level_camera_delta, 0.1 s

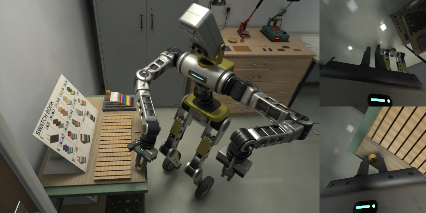R -48 870 587, -22 94 -26, -76 0 65, 23. L 294 737 468, 0 100 0, -72 0 70, 14. Base. Camera 915, 3 65 76, 100 -5 0

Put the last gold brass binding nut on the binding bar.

R499470520500500500494 L500500500 B500500500
